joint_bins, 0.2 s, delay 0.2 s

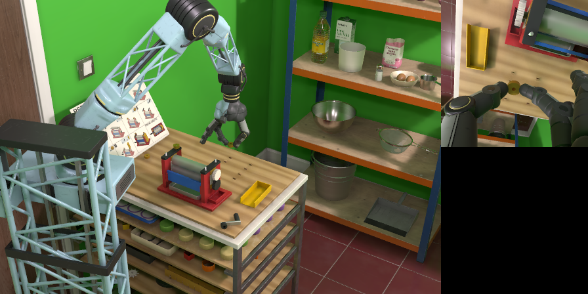R joints 64 41 40 111 -38 42 -84, 576 -331 205, 0 1 -100, 12 99 1, 17, tips 0 -23 175, 30 100 175, 0 18 177, -30 101 174. Torso joints 684. Base. Camera -1330 -820 1347, 83 23 -51, 27 -96 0

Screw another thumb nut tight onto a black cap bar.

141 125 139 142 117 126 100 5 128 128 128 128 128 128 128 128 128 128 128 128 127 128 128 128
